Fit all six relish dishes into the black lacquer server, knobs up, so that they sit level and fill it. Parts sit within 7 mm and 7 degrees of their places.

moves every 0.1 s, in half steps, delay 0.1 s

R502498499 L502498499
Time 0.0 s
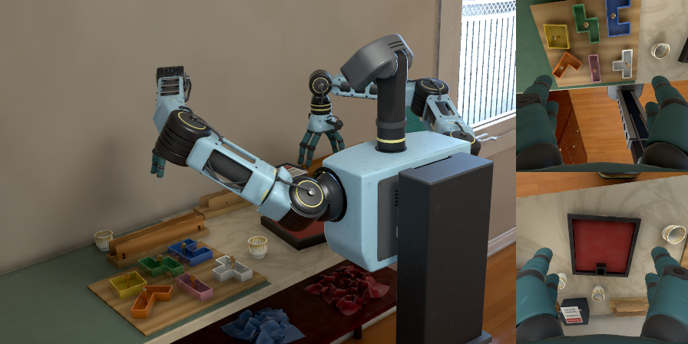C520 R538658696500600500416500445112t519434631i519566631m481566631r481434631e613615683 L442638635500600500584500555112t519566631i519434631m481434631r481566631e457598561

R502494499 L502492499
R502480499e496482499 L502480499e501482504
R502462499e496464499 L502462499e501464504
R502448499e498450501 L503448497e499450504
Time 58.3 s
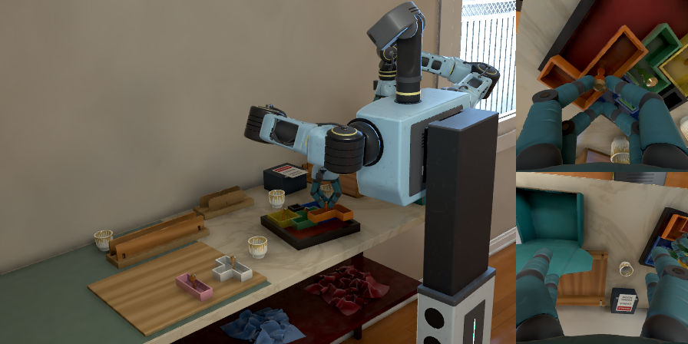C520 R596648751500600500428500430112t519434631i519566631m481566631r481434631e668619744 L542702713503600499406503533009t519510630i519485630m481496630r481506630e497620656

L499510498
L499510498
L499510498
L501512496
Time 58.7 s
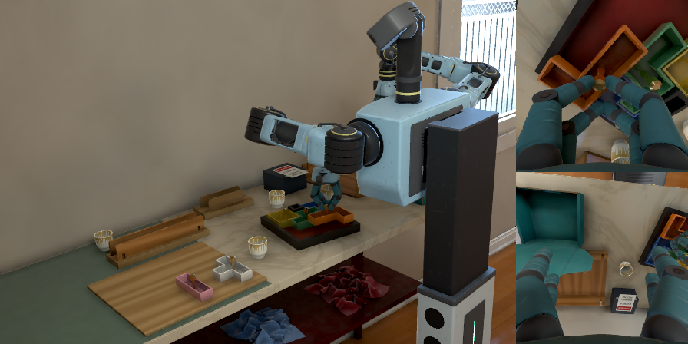C520 R596648751500600500428500430112t519434631i519566631m481566631r481434631e668619744 L542704713503600499406503533009t519510630i519485630m481496630r481506630e497622657

L501512496
L500512498
L500512498i500531482
L500510498
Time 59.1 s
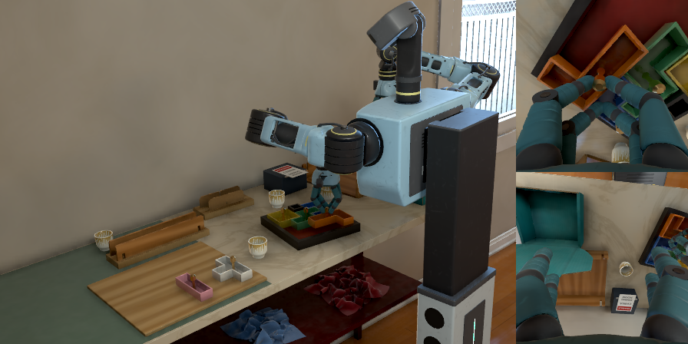C520 R596648751500600500428500430112t519434631i519566631m481566631r481434631e668619744 L542707713503600499406503533009t519510630i519485630m481496630r481506630e498623657

L501510496
L499510496
hold
hold
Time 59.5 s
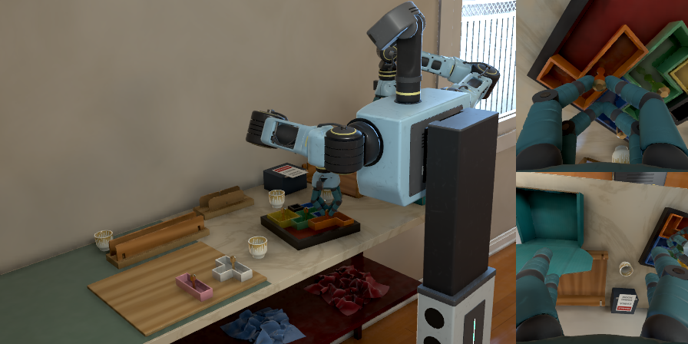C520 R596648751500600500428500430112t519434631i519566631m481566631r481434631e668619744 L542709713503600499406503533008t519510630i519485630m481496630r481506630e498624657

hold
L500500498t500491496i500517493m500515492r500485492
Lt500499500i500499500m500501500r500501500
Lt500502500i500498500m500498500r500502500
L500498498t500504500i500496500m500496500r500504500
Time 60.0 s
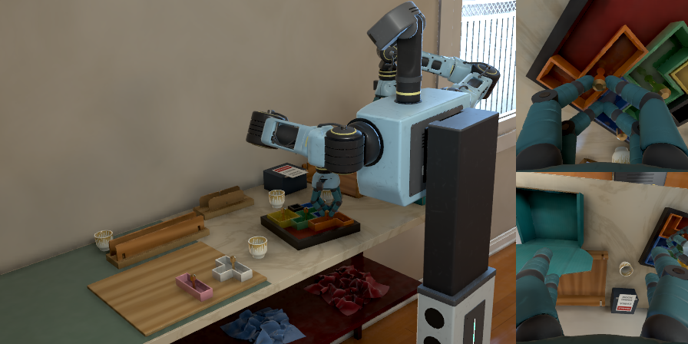C520 R596648751500600500428500430112t519434631i519566631m481566631r481434631e668619744 L542709713503600499406503533011t519511631i519483631m481495631r481508631e498624657

L500496498t500509500i500491500m500486500r500510500
L500490498t500510500i500491500m500486500r500510500
L500474498t500506500i500497500r500508500
L496456493500498500500i500503500
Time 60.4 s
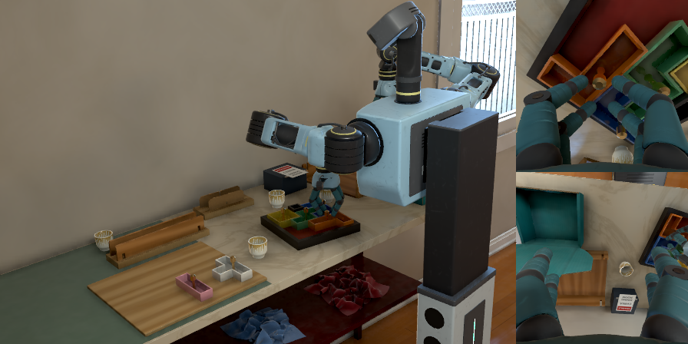C520 R596648751500600500428500430112t519434631i519566631m481566631r481434631e668619744 L542708713503600499406503533030t519521631i519475631m481482631r481518631e498624657

L471444476500490500500r500502500
L441442454500478500500
L410454430500468500500m500499500
L392470413500460500500r500501500
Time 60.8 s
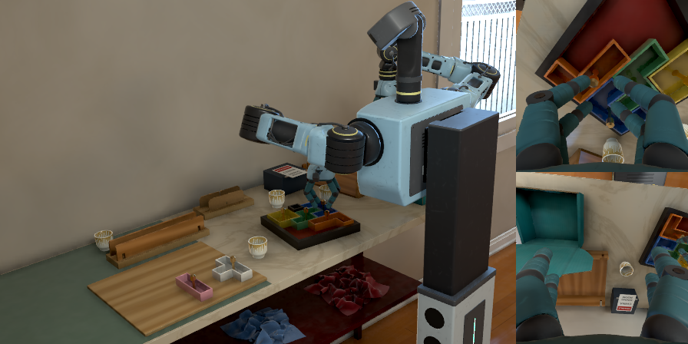C520 R596648751500600500428500430112t519434631i519566631m481566631r481434631e668619744 L535699708503600500403503523026t519521631i519479631m481480631r481520631e490617649

L382486402500456502500e432470386
L381494398500454502500
L382498396498454501500
L384500395498454501500
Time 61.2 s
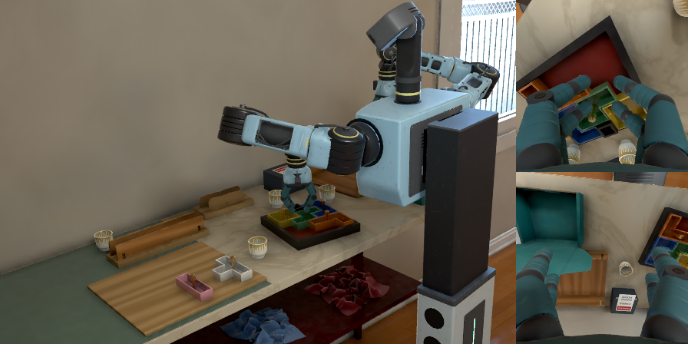C520 R596648751500600500429500430112t519434631i519566631m481566631r481434631e668619744 L517697693502600501400502501026t519521631i519479631m481479631r481521631e482614634

L383500390498454501500
L384500388498454501500
L384502386498454501500e494508358
L387502385498454501500e507516357
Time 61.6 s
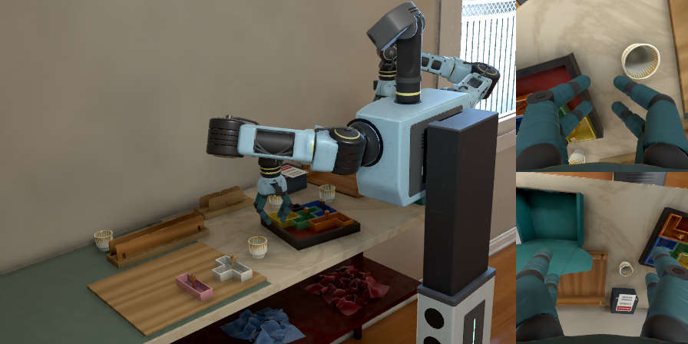C520 R596648751500600500428500430112t519434631i519566631m481566631r481434631e668619744 L498697676502600501403502475026t519521631i519479631m481479631r481521631e476614610

L389502383498454501500e519532360
L395500385498456501500
L403502393497460503500
L417502405497464503500
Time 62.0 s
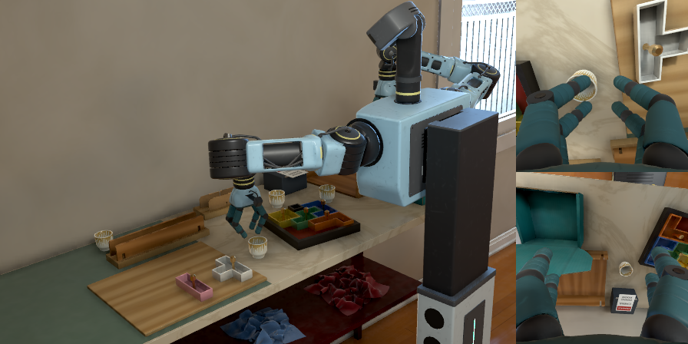C520 R596648750500600500428500430112t519434631i519566631m481566631r481434631e668619744 L479697657502600501413502450026t519521631i519479631m481479631r481521631e478618585

L436502426497472503500
L454500445498480501500
L473500466498488501500
L488500483
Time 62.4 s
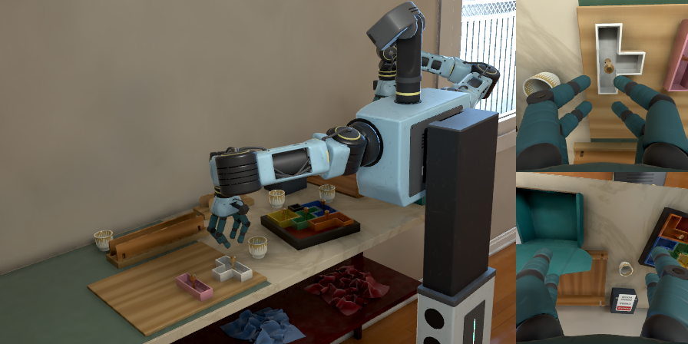C520 R596648750500600500428500430112t519434631i519566631m481566631r481434631e668619744 L468697645501600501422501437026t519521631i519479631m481479631r481521631e483622572

hold
hold
hold
L502512499
L500528498
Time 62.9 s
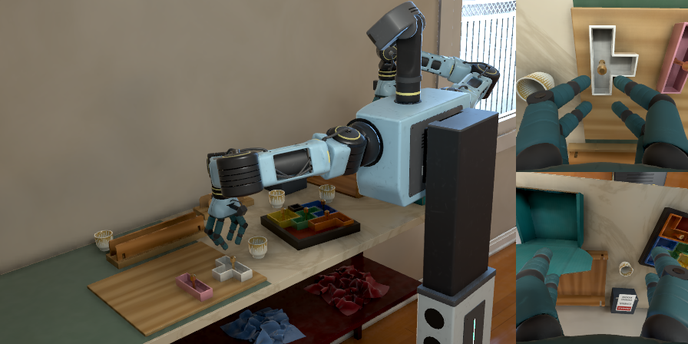C520 R596648750500600500428500430112t519434631i519566631m481566631r481434631e668619744 L467697643500600500423500436026t519521631i519479631m481479631r481521631e484623571

L500544498
L500552498t500496500i500504500m500504500r500496500
L502550499
L503540497t500496500i500504500m500504500r500496500
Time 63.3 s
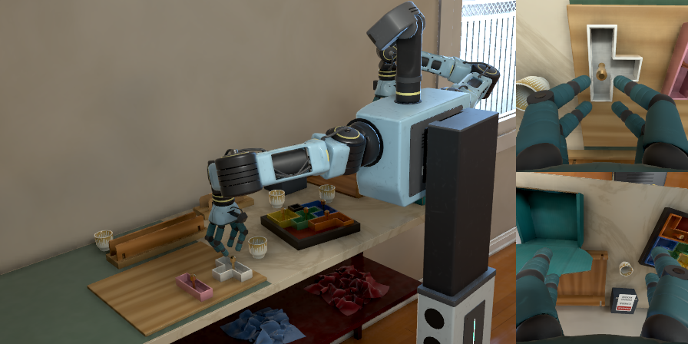C520 R596648750500600500428500430112t519434631i519566631m481566631r481434631e668619744 L467703643500600500423500436024t519520631i519480631m481480631r481520631e483623573

L502526499t500496500i500504500m500504500r500496500
L502514499t500496500i500504500m500504500r500496500
Lt500496500i500504500m500504500r500496500
Lt500498500i500504500m500504500r500496500
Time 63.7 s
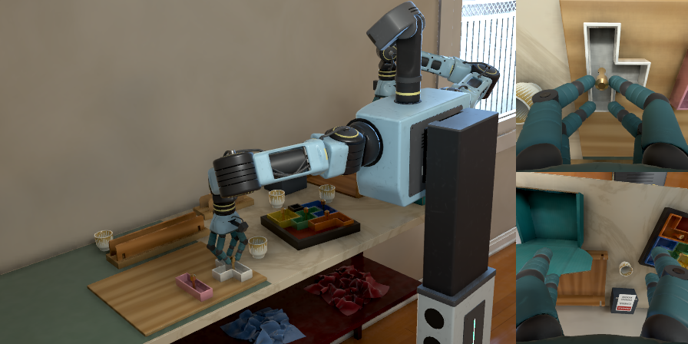C520 R596648750500600500428500430112t519434631i519566631m481566631r481434631e668619744 L467709643500600500423500436014t519515631i519485631m481485631r481515631e482624574

L500500498t500501500i500499500m500504500r500496500
Lm500504500r500496500
Lm500504500r500496500
Lm500504500r500496500
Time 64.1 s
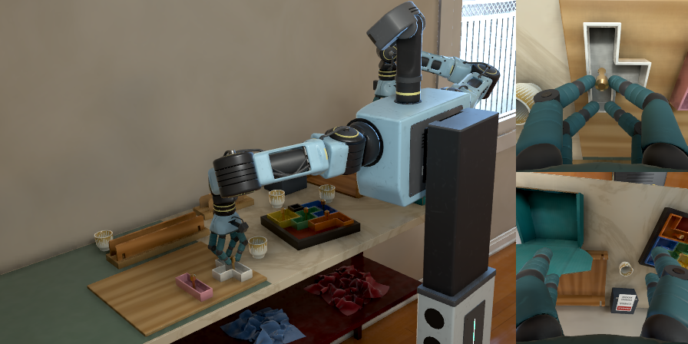C520 R596648750500600500428500430112t519434631i519566631m481566631r481434631e668619744 L467709643500600500423500436014t519515631i519484631m481490631r481510631e482624574

Lm500504500r500496500
Li500501500m500502500r500498500
Lt500492497i500513495m500511495r500489495
Lt500496500i500505500m500503500r500497500
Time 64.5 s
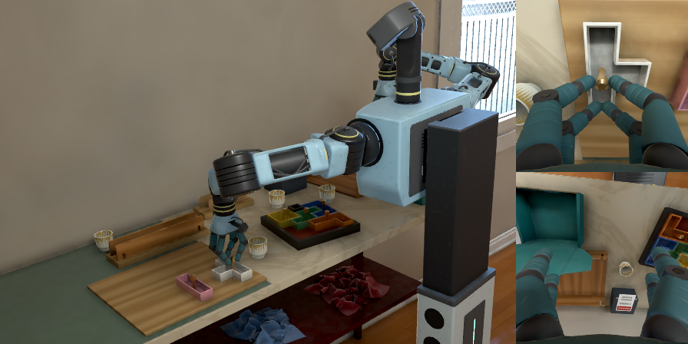C520 R596648750500600500428500430112t519434631i519566631m481566631r481434631e668619744 L467709643500600500423500436014t519515631i519485631m481493631r481507631e482624574

L502494499t500498499i500504498m500505498r500496498
L502488499t500491496i500515493m500516492r500484492
L502470499t500483491i500527485m500526483r500474483
L500448498t500481490i500529483m500529480r500471480
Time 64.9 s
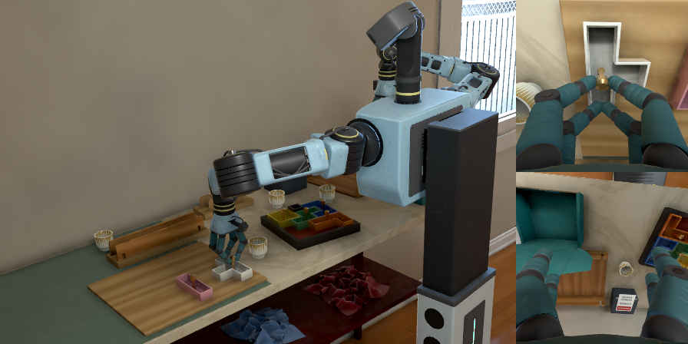C520 R596648750500600500428500430112t519434631i519566631m481566631r481434631e668619744 L467708643500600500423500436010t519513630i519487630m481495631r481506631e482624574

L500424498
L502408499t500484493i500526486m500526483r500474484
L502412499t500482492i500529484m500528481r500472481
L502428499
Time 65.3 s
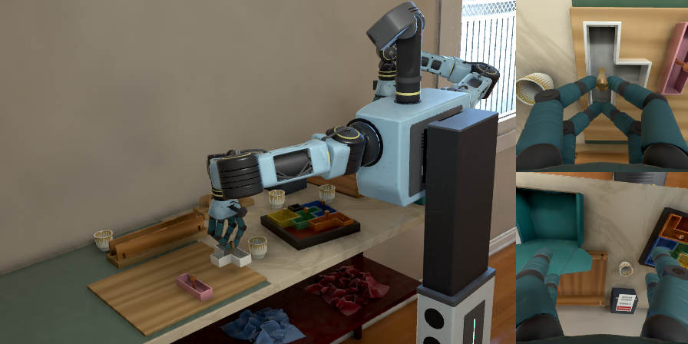C520 R596648750500600500428500430112t519434631i519566631m481566631r481434631e668619744 L467696643500600500423500436009t519512630i519487630m481495630r481505630e484623571

L502458499t500482491
Li500528484
L500494498
hold
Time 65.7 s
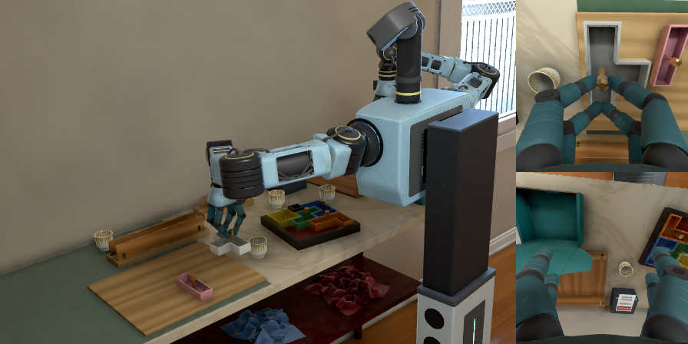C520 R596648750500600500428500430112t519434631i519566631m481566631r481434631e668619744 L467689643500600500423500436009t519512630i519488630m481495630r481505630e485623569

hold
L506498508500514500500
L514498520500530500500
L524498535500554500500
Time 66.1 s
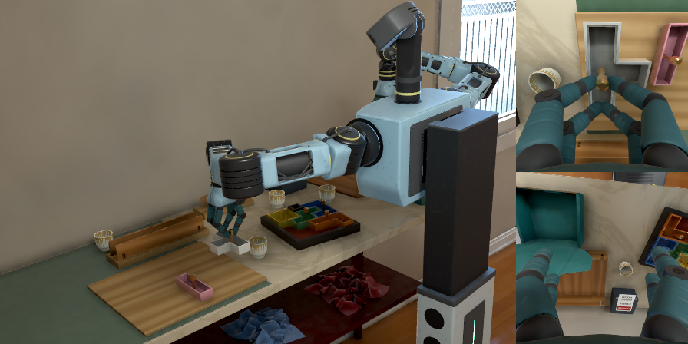C520 R596648750500600500428500430112t519434631i519566631m481566631r481434631e668619744 L468689644500600500419500441009t519512630i519488630m481495630r481505630e484622570

L531498547500574500500
L538498555500590500500
L543500558500600500500e475480560
L547500559500604500500
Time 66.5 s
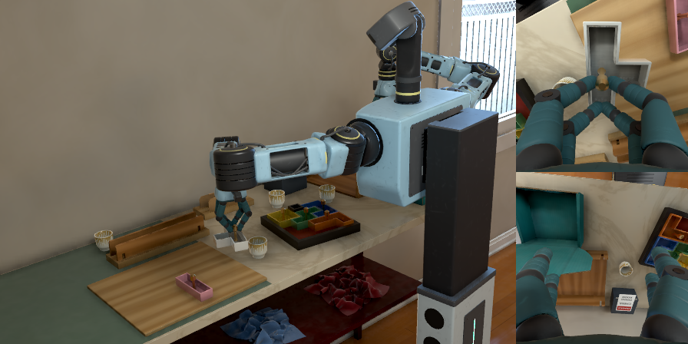C520 R596648750500600500428500430112t519434631i519566631m481566631r481434631e668619744 L473689652500600500402500478009t519512630i519488630m481495630r481505630e482621576

L549498560500606500500
L551498558502606500500
L552498556502606500500
L553498552502606500500e487488559
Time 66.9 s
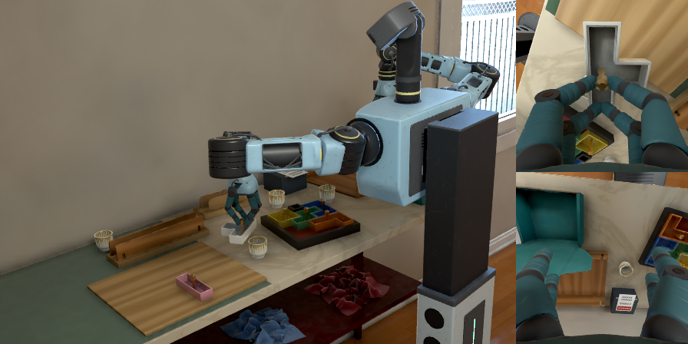C520 R596648750500600500428500430112t519434631i519566631m481566631r481434631e668618744 L481689662500600499408500539009t519512630i519488630m481495630r481505630e478618586

L553498551502606500500e490486564
L556498549500606500500
L558498548500606500500
L559498546502606500500
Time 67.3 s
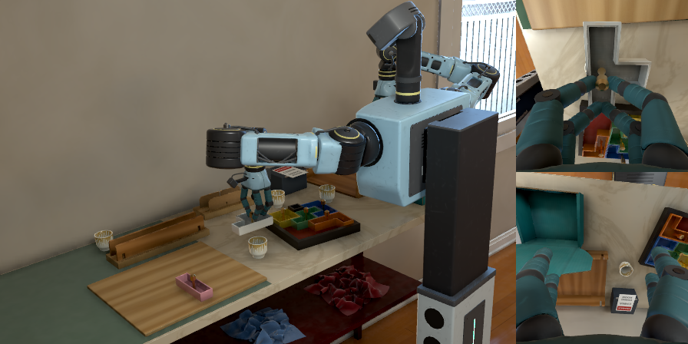C520 R596648750500600500428500430112t519434631i519566631m481566631r481434631e668619744 L490689671499600500448500586009t519512630i519488630m481495630r481505630e476616597

L561498544502606499500
L562498542502606499500e501492560
L562498540502606499500
L563500538502606500500
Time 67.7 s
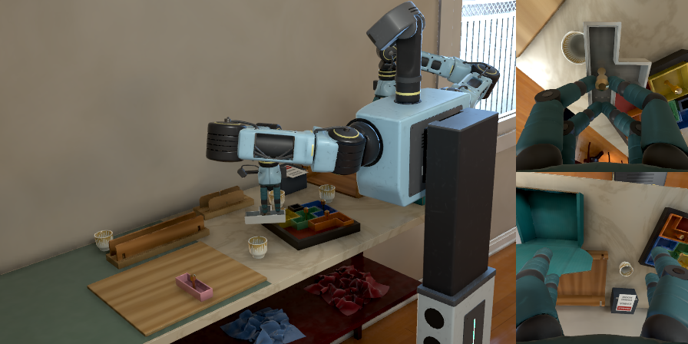C520 R596648750500600500428500430112t519434631i519566631m481566631r481434631e668619744 L501689680500600501516499599009t519512630i519488630m481495630r481505630e475615610

L565500537502606500500
L567504536500604498500
L566512531500600498500
L554532524500584498500e511514554
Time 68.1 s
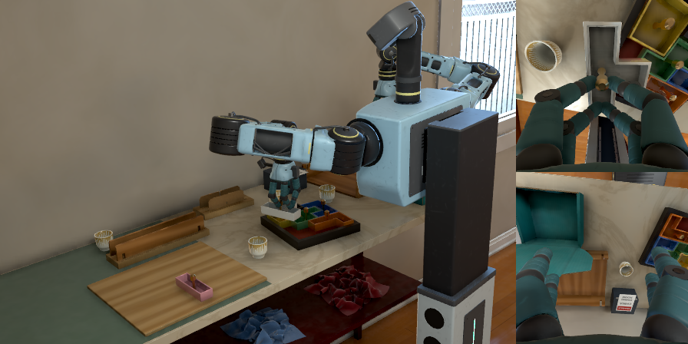C520 R596648751500600500428500430112t519434631i519566631m481566631r481434631e668619744 L511690686500600500565499576009t519512630i519488630m481495630r481505630e476615618

L539550516502562499500e511522546
L523558508502536499500e508524533
L510556501
L503536497502504500500
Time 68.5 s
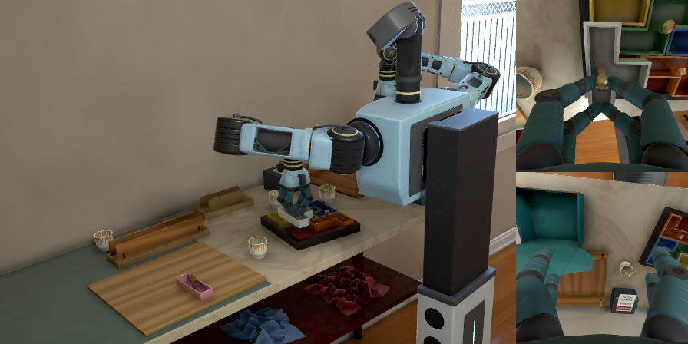C520 R596648751500600500428500430112t519434631i519566631m481566631r481434631e668618744 L517699689501600500587499549009t519512630i519488630m481495630r481505630e478619627

hold
hold
L500498498
hold
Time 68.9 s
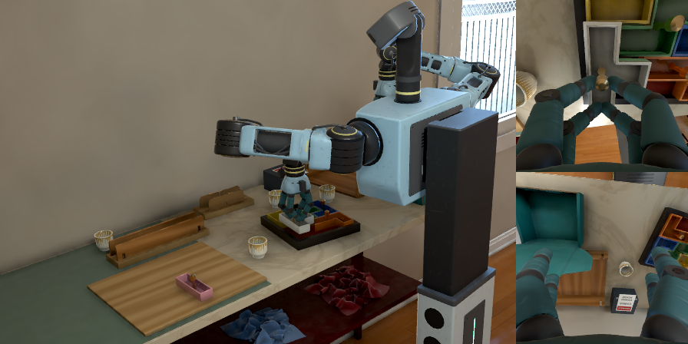C520 R596648751500600500428500430112t519434631i519566631m481566631r481434631e668618744 L517701689501600501587499548009t519512630i519488630m481495630r481505630e478620628

hold
L501500496
L501504496502500500500
L501508496
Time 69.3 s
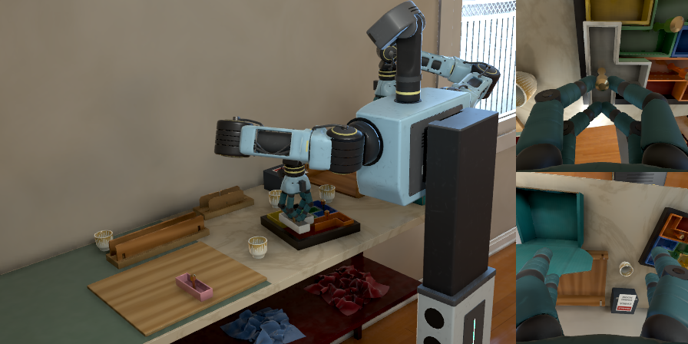C520 R596648751500600500428500430112t519434631i519566631m481566631r481434631e668618744 L517702689501600501587499549009t519512630i519488630m481495630r481505630e478620628

L500510498
L500512498
L500512498
L499512496
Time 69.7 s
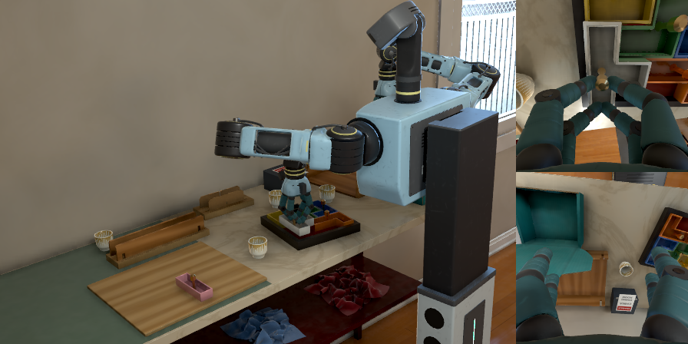C520 R596648751500600500428500430112t519434631i519566631m481566631r481434631e668618744 L518703689501600501587498548009t519512630i519488630m481495630r481505630e478621628

L499512496
L499512498
L500512498
L500512498
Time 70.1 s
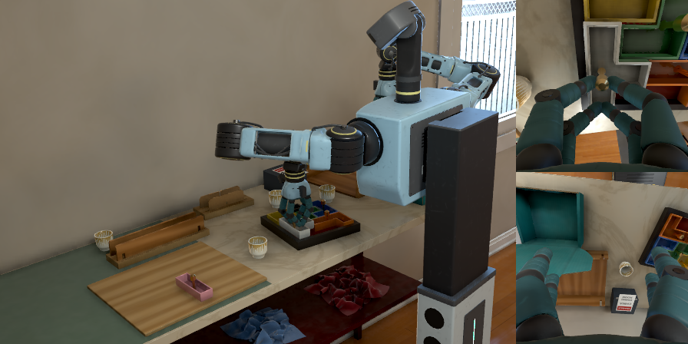C520 R596648751500600500428500430112t519434631i519566631m481566631r481434631e668618744 L517706689501600501587499549009t519512630i519488630m481495630r481505630e479622629

L500514498
L500514498
L500512498
hold
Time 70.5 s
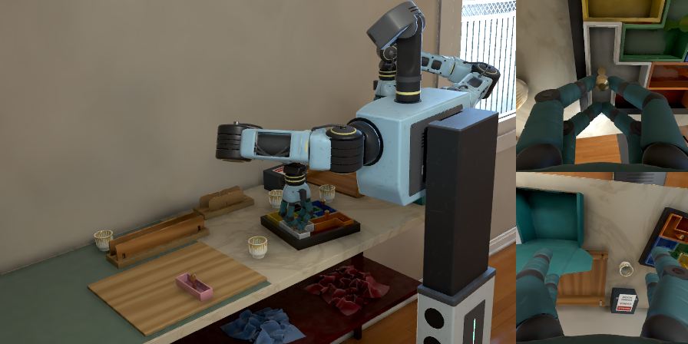C520 R596648751500600500428500430112t519434631i519566631m481566631r481434631e668618744 L517708689501600501587499549009t519512630i519488630m481495630r481505630e479624629

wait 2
Lt500483492i500527485m500527482r500473483
Lt500492497i500514494m500514493r500486493
Lt500501500i500499500m500499500r500501500
Lt500502500i500498500m500498500r500502500
L501498496t500504500i500496500m500496500r500504500
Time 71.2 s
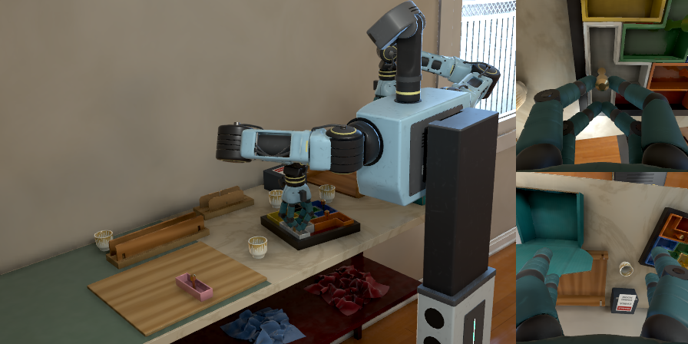C520 R596648751500600500428500430112t519434631i519566631m481566631r481434631e668618744 L517709689501600501587499549012t519514630i519486630m481493631r481507631e479624629

L501496496t500508500i500492500m500488500r500512500
L500490498t500508500i500492500m500488500r500512500
L500472498t500503501i500497500
L493454494500498500500m500495500r500505500
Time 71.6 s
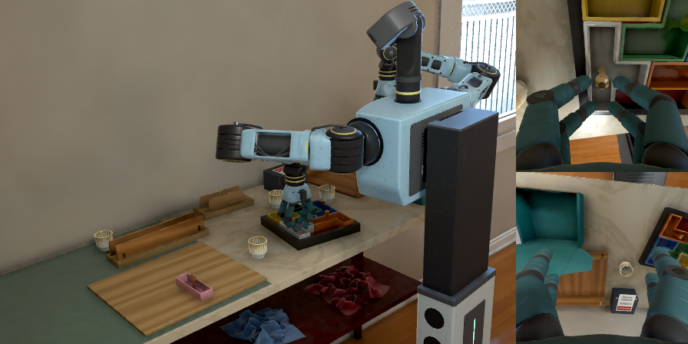C520 R596648751500600500428500430112t519434631i519566631m481566631r481434631e668618744 L517708689501600501587499549027t519522630i519479631m481483631r481517631e479624629

L465442477500486500500
L430444458500470500500
L394458436500456500500
L373474425498446500500i500500501e485488381
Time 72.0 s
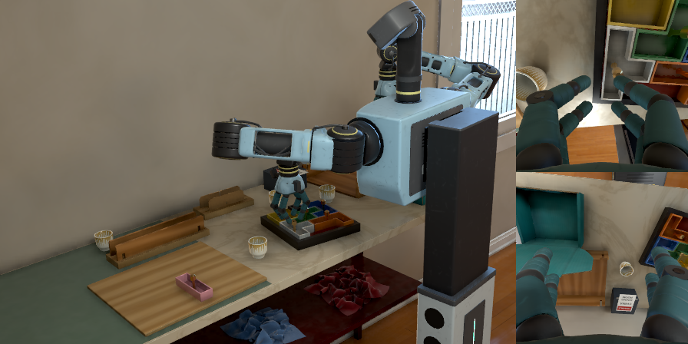C520 R596648751500600500428500430112t519434631i519566631m481566631r481434631e668618744 L511699686501600502582498557025t519521631i519479630m481480631r481520631e477620622

L362488416498440500500e493492379
L360494415498438500500
L362498416498438501500
L363500414498440501500
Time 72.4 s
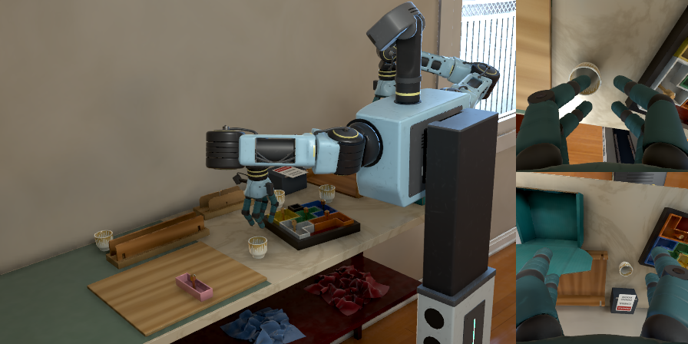C520 R596648750500600500428500430112t519434631i519566631m481566631r481434631e668619744 L485697670501600502554498584025t519521631i519479631m481480631r481520631e475619597

L363502412498440501500
L367502413498440501500
L378502420498446501500
L394500430498452501500
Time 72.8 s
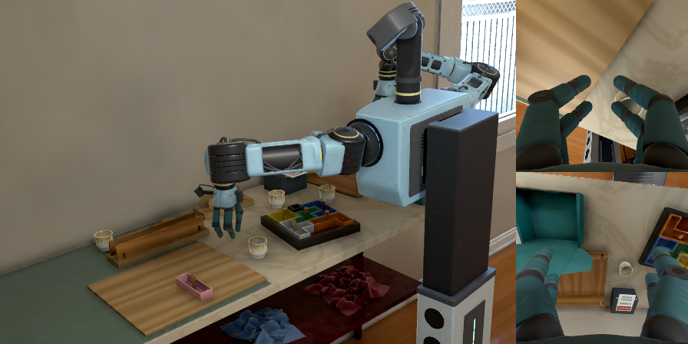C520 R596648750500600500428500430112t519434631i519566631m481566631r481434631e668619744 L465697658501600501527498596025t519521631i519479631m481480631r481520631e478621586

L417500444498462501500
L440500458498472501500
L467500475498484501500
hold
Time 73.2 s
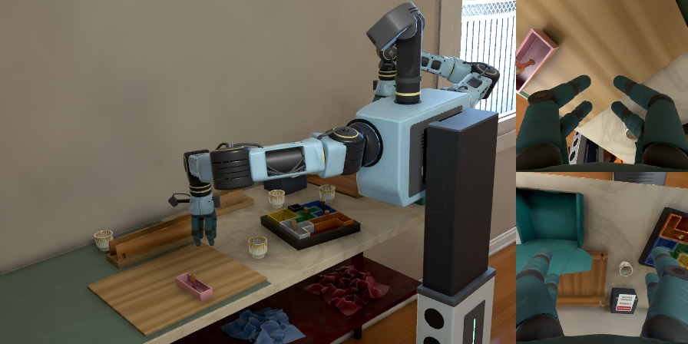C520 R596648750500600500428500430112t519434631i519566631m481566631r481434631e668619744 L451697649501600501505499600025t519521631i519479631m481480631r481520631e480622580

hold
hold
hold
B500500505
B500500519
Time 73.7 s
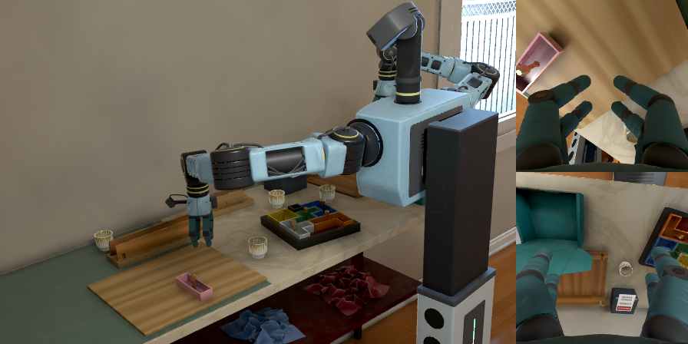C520 R596648750500600500429500430112t519434631i519566631m481566631r481434631e668619744 L450697648500600500504500600025t519521631i519479631m481480631r481520631e480622580

B501501537
B501501552
B501502557
B500501553
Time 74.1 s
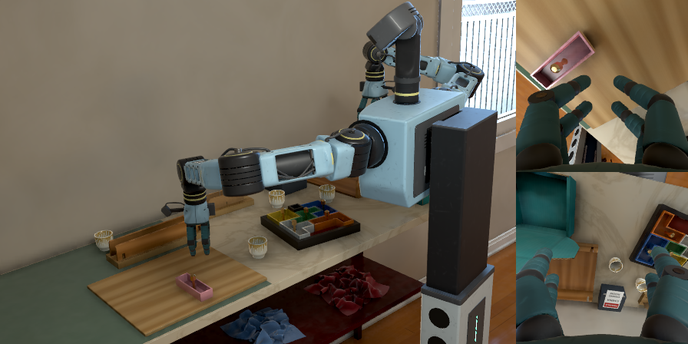C520 R583648750500600500437500423112t519434631i519566631m481566631r481434631e657619750 L449697632500600500493500600025t519521631i519479631m481480631r481520631e485622570

B501501539
B500500520
hold
hold
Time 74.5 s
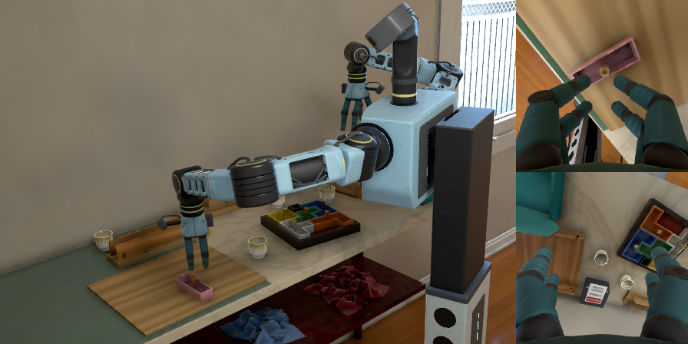C520 R571648747500600500444500417112t519434631i519566631m481566631r481434631e643619756 L450697617500600500483500599025t519521631i519479631m481480631r481520631e493622557

hold
hold
hold
L500512498
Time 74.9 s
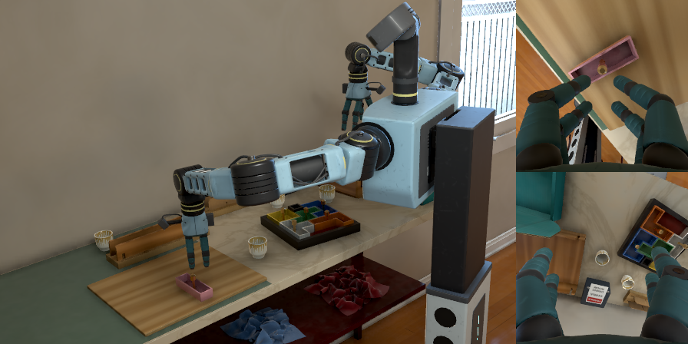C520 R572648747500600500444500417112t519434631i519566631m481566631r481434631e643619756 L450697618500600500483500599025t519521631i519479631m481480631r481520631e492622557

L502526500
L504544501
L504552501t500495500i500506500m500505500r500495500
L502550499
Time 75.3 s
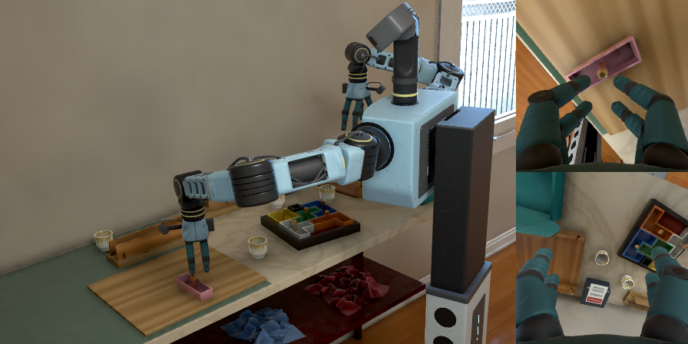C520 R572648747500600500444500417112t519434631i519566631m481566631r481434631e643619756 L450702618501600500483500599025t519521631i519479631m481480631r481520631e492623558

L502540499t500495500i500506500m500505500
L500526498t500495500i500506500m500505500r500495500
L502514499t500495500i500506500m500505500r500495500
L502506499t500500499i500501499m500505500
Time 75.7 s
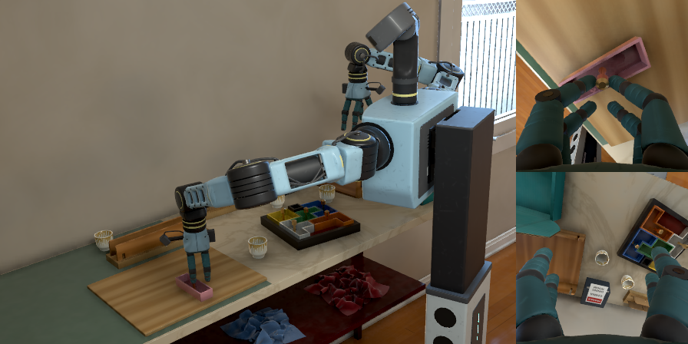C520 R572648747500600500444500417112t519434631i519566631m481566631r481434631e643619756 L450709618501600500483500599012t519514631i519486632m481486631r481514631e491625560

Lt500501500i500501499m500505500r500495500
Lm500505500r500495500
Lm500505500r500495500
Lm500505500r500495500
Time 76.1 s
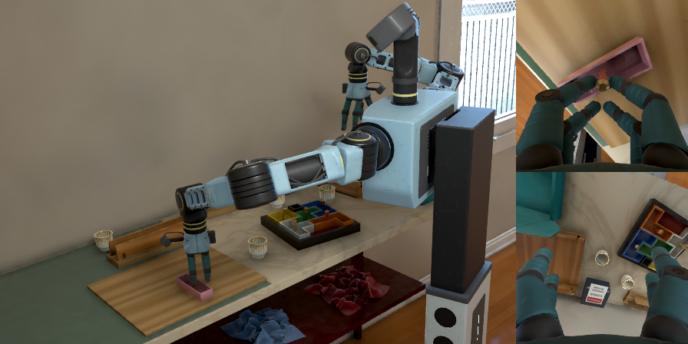C520 R572648747500600500444500417112t519434631i519566631m481566631r481434631e643619756 L450709618500600500483500599013t519516632i519486631m481492631r481508631e491625560

Lt500495498i500507498m500505498r500495498
Lt500487495i500519492m500516491r500484491
Lt500480490i500528484m500526482r500474483
L502494500t500479490i500530482m500528481r500473482
L502488500i500530482r500473482
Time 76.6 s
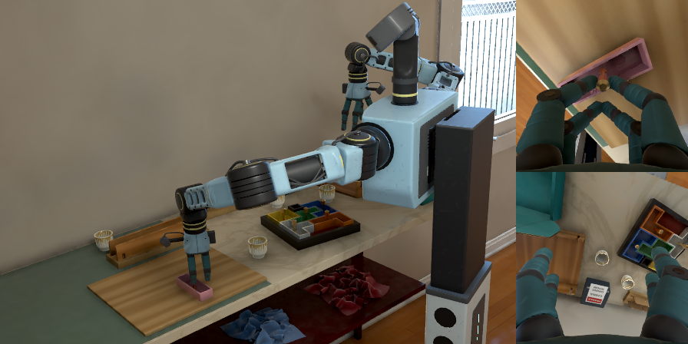C520 R572648747500600500444500417112t519434631i519566631m481566631r481434631e643619756 L450709618500600500483500599009t519513630i519488631m481495630r481505630e491625560

L502468499t500480490
L502448499
L502424499
L502408499
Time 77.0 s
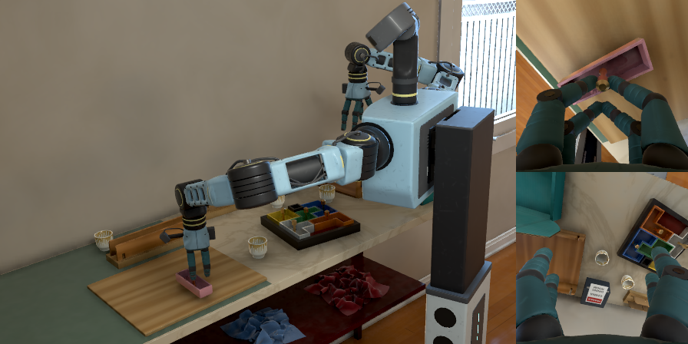C520 R572648747500600500444500417112t519434631i519566631m481566631r481434631e643619756 L450705618500600500483500599008t519513630i519488631m481495630r481505630e491624558

L502412499
L500430498
L502458500
hold
